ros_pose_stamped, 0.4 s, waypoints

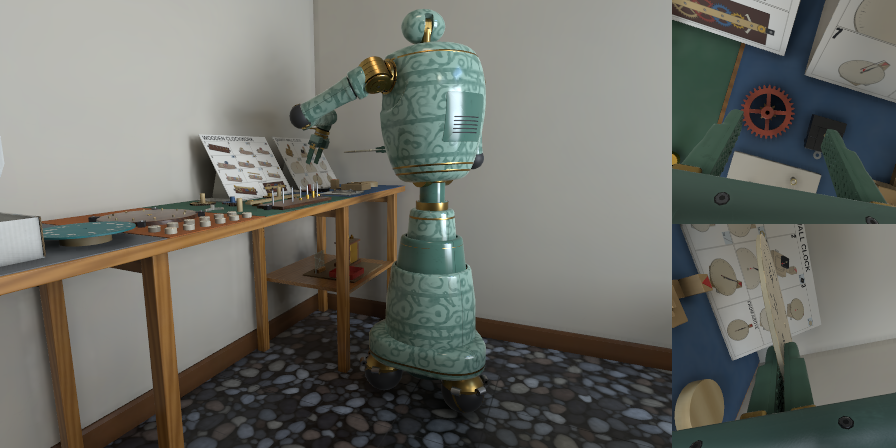R 522 -116 998, 81 58 -5, 5 2 100, 3. L 516 261 950, 29 23 -93, 59 -81 -1, 72. Base. Camera -1237 1148 983, 86 -49 -17, -50 -87 -2
right_pose: {position: {x: 0.5216, y: -0.1158, z: 0.9982}, orientation: {x: 0.334, y: 0.645, z: 0.614, w: 0.310}}
right_gripper: {position: 0.0034}
left_pose: {position: {x: 0.5163, y: 0.2614, z: 0.9501}, orientation: {x: -0.933, y: -0.306, z: -0.177, w: 0.063}}
left_gripper: {position: 0.0715}
base: {forward: 0.0000, left: 0.0000, turn_left: 0.000}

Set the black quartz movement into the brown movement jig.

right_pose: {position: {x: 0.5209, y: -0.1151, z: 0.9990}, orientation: {x: 0.334, y: 0.644, z: 0.615, w: 0.311}}
right_gripper: {position: 0.0000}
left_pose: {position: {x: 0.5156, y: 0.2619, z: 0.9503}, orientation: {x: -0.933, y: -0.306, z: -0.178, w: 0.063}}
base: {forward: 0.0290, left: -0.0498, turn_left: -0.068}
